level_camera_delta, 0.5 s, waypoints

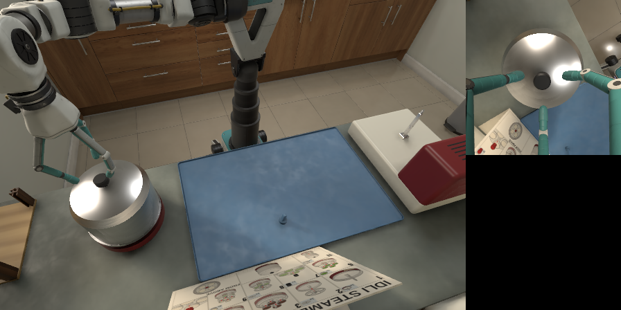R -326 468 327, 0 100 0, 73 0 68, 68, tips 0 -41 199, 35 20 199, -35 20 199. Base. Camera 734, -1 79 62, 100 1 0

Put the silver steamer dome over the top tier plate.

R482452562500500500502t500499500i501501500m499500500 B500500500
